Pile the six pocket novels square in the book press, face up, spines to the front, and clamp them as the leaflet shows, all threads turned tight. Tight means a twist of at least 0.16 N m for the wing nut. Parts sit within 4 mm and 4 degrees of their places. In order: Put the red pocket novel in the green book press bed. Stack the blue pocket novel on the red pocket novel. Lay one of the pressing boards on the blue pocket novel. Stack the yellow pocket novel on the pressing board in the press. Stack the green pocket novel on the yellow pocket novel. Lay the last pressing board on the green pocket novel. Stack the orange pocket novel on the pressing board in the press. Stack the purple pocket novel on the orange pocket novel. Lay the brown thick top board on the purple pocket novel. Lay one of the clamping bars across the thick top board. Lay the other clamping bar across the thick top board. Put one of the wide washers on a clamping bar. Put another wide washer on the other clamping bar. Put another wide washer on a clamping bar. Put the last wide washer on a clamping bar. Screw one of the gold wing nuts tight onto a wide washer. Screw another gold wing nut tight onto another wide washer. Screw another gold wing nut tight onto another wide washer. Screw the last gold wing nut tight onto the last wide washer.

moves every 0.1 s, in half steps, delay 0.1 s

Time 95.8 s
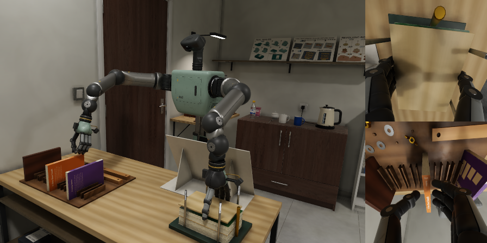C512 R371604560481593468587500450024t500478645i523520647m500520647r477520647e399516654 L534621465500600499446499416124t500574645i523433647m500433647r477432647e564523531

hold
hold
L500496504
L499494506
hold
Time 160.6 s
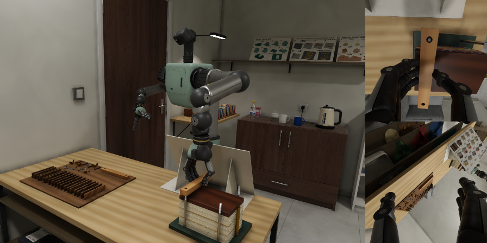C512 R430595683514556418562431463126t500424645i523574647m500574647r477574647e466538799 L520602481500600502583501444022t500520644i523481646m500481647r477481646e563511535

L499512502
L500502504500500500500t500481493i500513496m500513496r500510497
Lt500493498i500504499m500504499r500504499
Lt500501500i500499500m500499500r500499500
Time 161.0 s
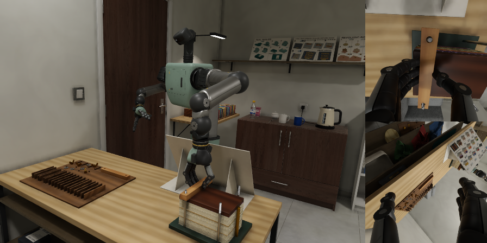C512 R430595683514556418562431463126t500424645i523574647m500574647r477574647e466538799 L520606481500600501583500444022t500520644i523481646m500481647r477481646e562511535

hold
Li500499500m500499500r500499500
Lt500500499i500499500m500499500r500499500
Lt500502500i500497500m500497500r500497500
Lt500504500i500495500m500495500r500495500
Lt500504500i500496500m500496500r500496500
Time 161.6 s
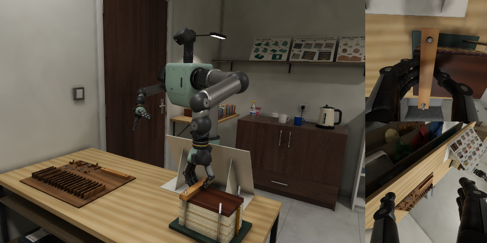C512 R429595683514556418562431463126t500424645i523574647m500574647r477574647e466538799 L520606481500600501583500444027t500523644i523478647m500478647r477478646e562512535

Lt500502500m500497500r500498500
L499492502t500501500
L496470505500502500500t500501500r500499500e502486501
L487450514500506500500t500502500i500498500m500498500r500498500e505478503
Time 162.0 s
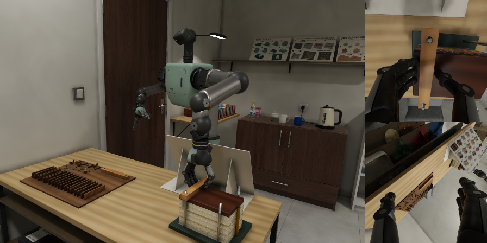C512 R429595683514556418562431463126t500424645i523574647m500574647r477574647e466538799 L520606481500600501583500444034t500526645i523475647m500474647r477475646e562511535

L460458536500516500500t500504500i500497500m500497500r500497500
L435478560498526499500
L421488571498532499500
L420492572500534500500
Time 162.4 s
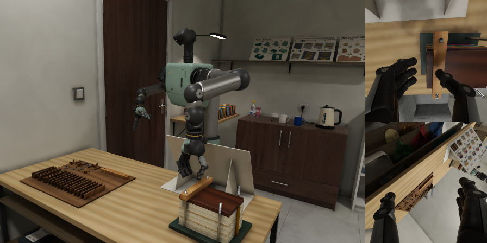C512 R430595684514556418562431463126t500424645i523574647m500574647r477574647e466538799 L512598488500600501576500435039t500529645i523472647m500472647r477473646e563508536

L420496572502534501500
L421500571502532501500
L419500570499532502500
L424504570499532502500e451488492
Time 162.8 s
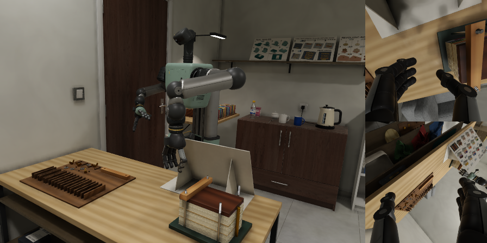C512 R429595683514556418562431463126t500424645i523574647m500574647r477574647e466538799 L494597503501600500557500418041t500530645i523472647m500471647r477472646e557507534

L421506571502532501500e442484492
L418508571502532501500
L421512571500532500500
L424514570500532500500
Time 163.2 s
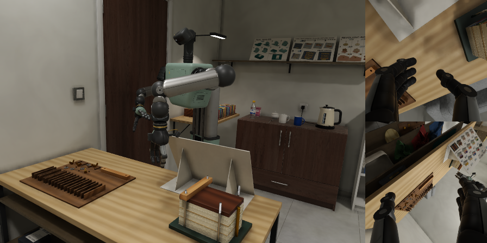C512 R429595684514556418562431463126t500424645i523574647m500574647r477574647e466538799 L477599519501600500536500407041t500530645i523472647m500471647r477472646e544505532

L425516568502532501500
L423516567501532503500
L422518569501532503500e415500510
L424520570500532500500e413500513
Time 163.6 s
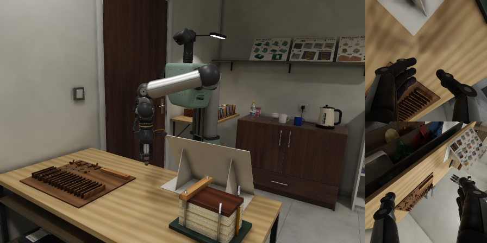C512 R429595684514556418562431463126t500424645i523574647m500574647r477574647e466538799 L460603534501600500512500401041t500530645i523472647m500471647r477472646e528505533

L425522568500532500500e410504521
L423524567502532501500
L426526566502532501500
L426530566499532502500
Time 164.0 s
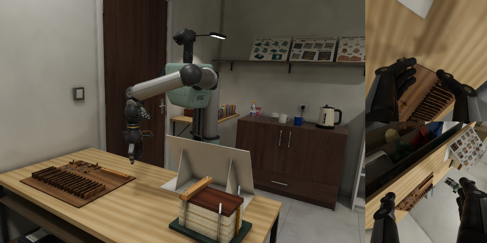C512 R429595684514556418562431463126t500424645i523574647m500574647r477574647e466538799 L443608549501600500488500401041t500530645i523472647m500471647r477472646e509506537

L427532567499530502500
L426534566500530500500
L426534564500530500500e413518555
L433536561499530502500
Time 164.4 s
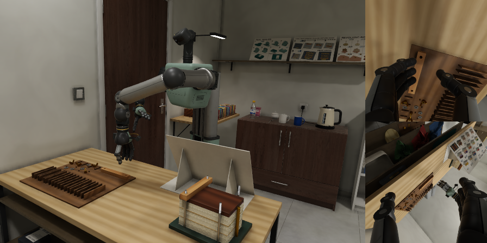C512 R429595684514556418562431463126t500424645i523574647m500574647r477574647e466538799 L427615564501600500465500406041t500530645i523472647m500471647r477472646e490511546

L455544542501520503500
L479552521501510503500
L496536505
hold
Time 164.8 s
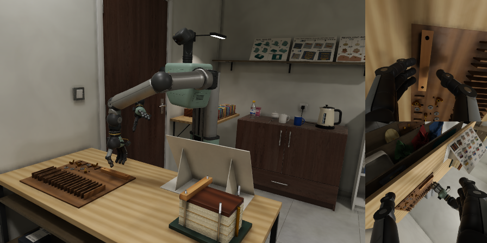C512 R429595684514556418562431464126t500424645i523574647m500574647r477574647e466538799 L416625574501600500451500413041t500530645i523472647m500471647r477472646e478517556

L503498499500500500500
hold
hold
hold
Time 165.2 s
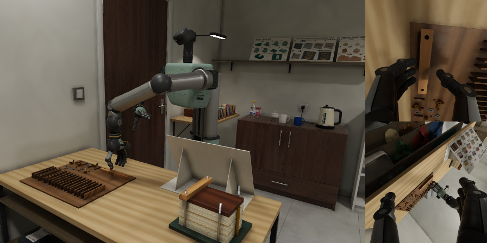C512 R429595684514556418562431463126t500424645i523574647m500574647r477574647e466538799 L416627574501600500450500413041t500530645i523472647m500471647r477472646e477518557

hold
L504498497
L506498496
hold
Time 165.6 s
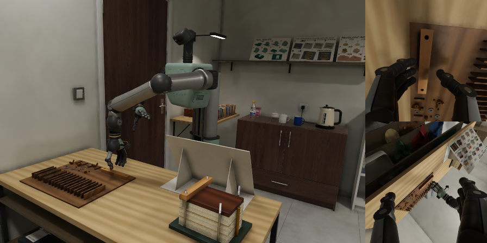C512 R429595684514556418562431463126t500424645i523574647m500574647r477574647e466538799 L416627574501600500451500413041t500530645i523472647m500471647r477472646e477518557

L503498499
hold
hold
L506524505
L509548509499502502500t500499500i500501500m500502500r500501500
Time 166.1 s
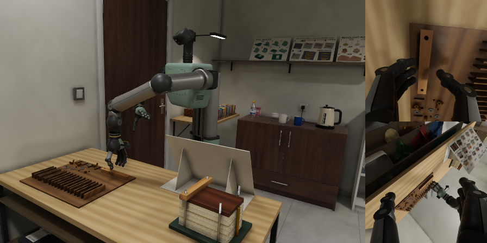C512 R429595684514556418562431464126t500424645i523574647m500574647r477574647e466538799 L416627573501600500451500413041t500530645i523472647m500471647r477472646e478518556

L507552508t500498500i500502500m500502499
L504538502t500493499i500504499m500505499r500503500
L504520500t500499500i500501500m500501500r500500501
L504506500
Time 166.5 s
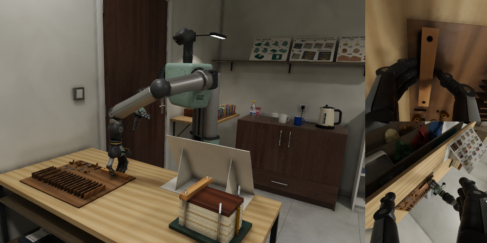C512 R429595684514556418562431463126t500424645i523574647m500574647r477574647e466538799 L417637575500600500450500413036t500527644i523474646m500474646r477473646e477524558

Lr500499500
Lt500499501i500501500m500502500r500502500
Lt500495501i500505500m500505500r500506500
Lt500491500i500509500m500509500r500509500
Lt500495500i500507500m500505500r500506500
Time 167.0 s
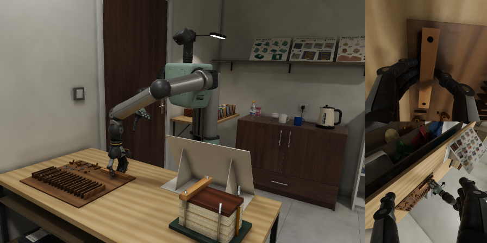C512 R429595684514556418562431463126t500424645i523574647m500574647r477574647e466538799 L417638575500600500450500414032t500526645i523476647m500476647r477475647e477525558

Lt500494500i500505500m500505500r500506500
Lt500495498i500502499m500503499r500503499
Lt500484494i500507497m500508497r500508497
Lt500474488i500513495m500513495r500513495
L503496499t500472486i500515494m500515494r500515494
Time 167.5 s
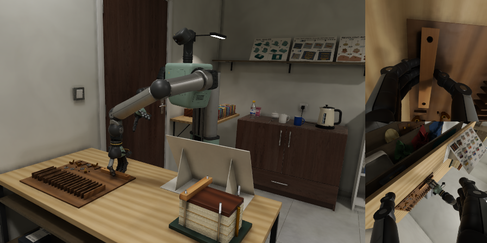C512 R429595684514556418562431463126t500424645i523574647m500574647r477574647e466538799 L417638575500600500450500413024t500522645i523480646m500480647r477480647e477525558

L502480501i500515495m500515495
L502462501t500473487
L503452499
L501452498t500474488
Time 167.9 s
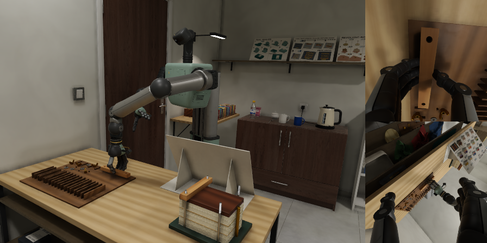C512 R429595684514556418562431464126t500424645i523574647m500574647r477574647e466538799 L417634575500600500450500414022t500520644i523481646m500481646r477481646e477522557

L503470499
L502488501
hold
hold
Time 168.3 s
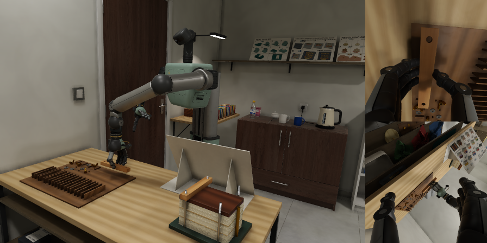C512 R429595684514556418562431464126t500424645i523574647m500574647r477574647e466538799 L417627575500600500450500414022t500520644i523481646m500481646r477481646e478519556

L525488481500492500500e517486484
L550476462500484500500
L567466444499478502500
L578462436502476501500
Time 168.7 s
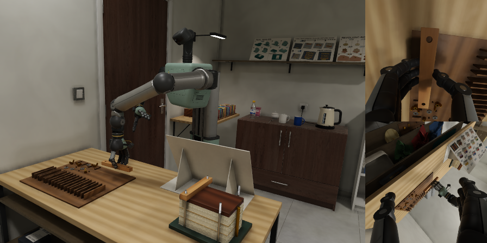C512 R429595684514556418562431464126t500424645i523574647m500574647r477574647e466538799 L421625571500600499455500411022t500520644i523481646m500481646r477481646e483516552

L583458431502474501500
L583458434500472500500
L583460436500472500500
L582462433501474498500e589476468
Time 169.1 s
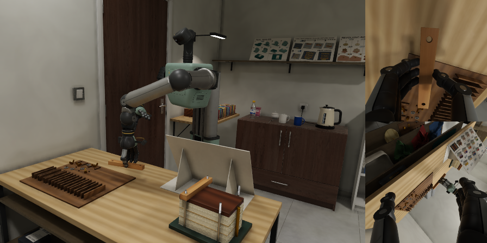C512 R429595684514556418562431463126t500424645i523574647m500574647r477574647e466538799 L438617556499600500473499404022t500520644i523481646m500481646r477481646e502511540

L582464433501474498500e585476477
L583466434500472500500e589482481
L584470432500472500500
L584470432500472500500
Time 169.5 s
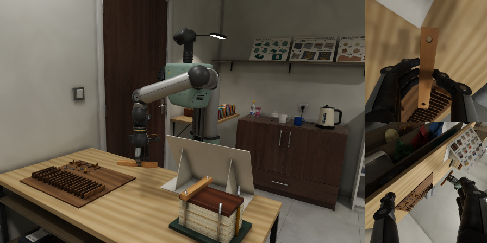C512 R429595684514556418562431463126t500424645i523574647m500574647r477574647e466538799 L456609541499600500494500400022t500520644i523481646m500481646r477481646e522506533

L583472434501472498500
L584472432501472498500
L583474431498472499500
L584476432498472499500
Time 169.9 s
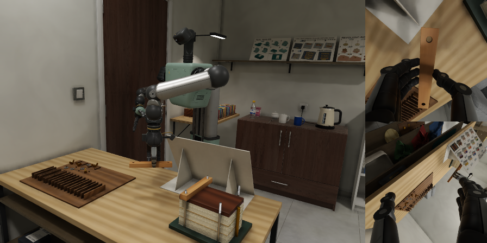C512 R429595684514556418562431463126t500424645i523574647m500574647r477574647e466538799 L473603526500600500515500401022t500520644i523481646m500481646r477481646e542506532

L585476430500472500500e568496511
L584476432500472500500
L584476432498472499500
L584480432498472499500
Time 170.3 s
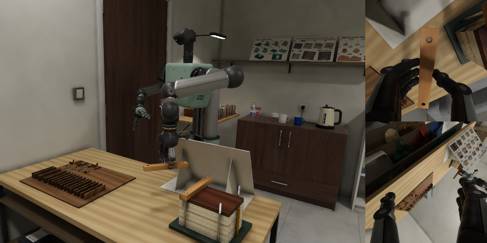C512 R429595684514556418562431463126t500424645i523574647m500574647r477574647e466538799 L491598510499600500536501407022t500520644i523481646m500481646r477481646e557506534

L583482429500472500500
L584484432501472498500
L587486431499472497500
L585488430498472499500
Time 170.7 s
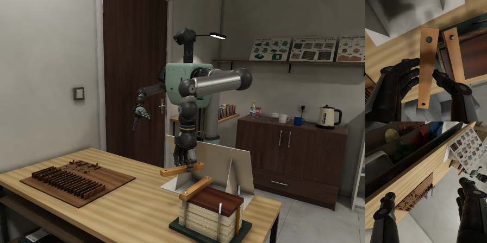C512 R430595684514556418562431463126t500424645i523574647m500574647r477574647e466538799 L510594494499600501555501416022t500520644i523481646m500481646r477481646e566508537

L585490430498470499500m500516494
L584492432498470499500
L584494432498472499500e480492495
L581494435498474499500
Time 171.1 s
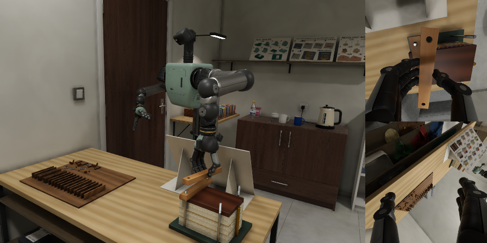C512 R430595683514556418562431463126t500424645i523574647m500574647r477574647e466538799 L528593478499600501572501430022t500520644i523481646m500481646r477481646e568509537

L564502447498478499500
L543514466499484497500
L522512482
L506502496498498499500
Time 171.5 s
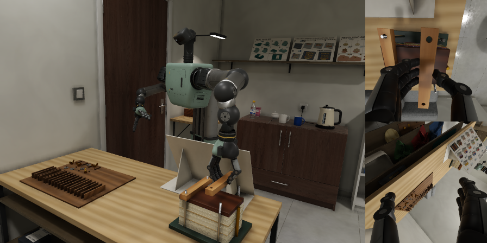C512 R430595683514556418562431463126t500424645i523574647m500574647r477574647e466538799 L542594466500600501582501443022t500520644i523481646m500481646r477481646e560509535

hold
hold
hold
hold
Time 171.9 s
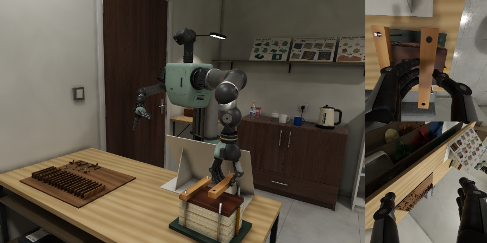C512 R430595683514556418562431463126t500424645i523574647m500574647r477574647e466538799 L543595465500600500583500444022t500520644i523481646m500481646r477481646e559509535

L497496505
L497496505
hold
hold
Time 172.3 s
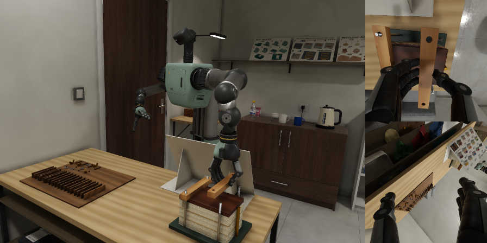C512 R429595683514556418562431463126t500424645i523574647m500574647r477574647e466538799 L543595465500600500583500444022t500520644i523481646m500481646r477481646e560509535

L511502496
L523506489501500503500
L528508485
L528506485
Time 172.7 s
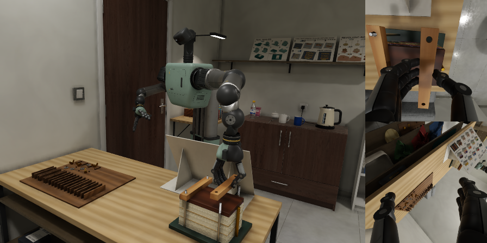C512 R430595683514556418562431463126t500424645i523574647m500574647r477574647e466538799 L546596463499600501583501444022t500520644i523481646m500481646r477481646e557510534

L515502492
L505498498
L501502503
L503506504
